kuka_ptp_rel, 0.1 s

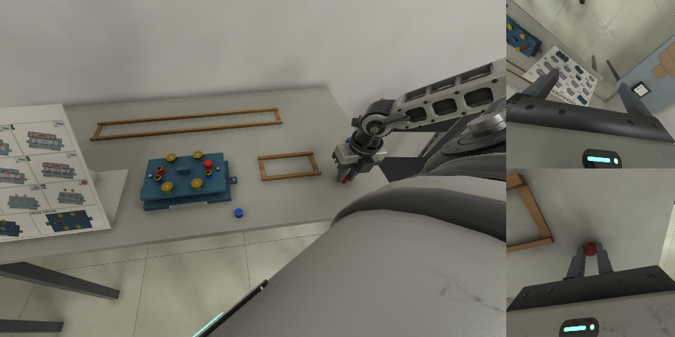R joints 29 101 -76 115 -102 45 48, 228 -466 838, 0 0 -100, -47 -88 0, 21. L joints -21 142 38 63 132 -113 10, 411 368 1353, 0 0 -100, 0 100 0, 110. Torso joints 464. Base. Head -36 52. Camera 101 -44 1329, 50 -36 -79, -59 -81 0

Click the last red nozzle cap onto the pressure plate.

R: PTP_REL {A1 0.30, A2 0.65, A3 0.55, A4 0.77, A5 0.46, A6 0.73, A7 0.00}
R: GRIP(0.0)
